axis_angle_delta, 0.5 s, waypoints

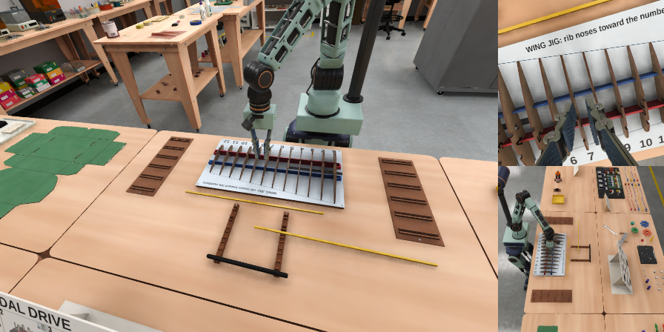R 366 -203 78, 0 0 -100, -1 -100 0, 19. Base. Camera 990 -53 611, -70 -23 -68, -25 97 -7

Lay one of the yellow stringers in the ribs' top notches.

position: 5.6 -0.3 0.0; rotation: 0.00 0.00 -1.00 28.4
base: 0.0 0.0 0.0
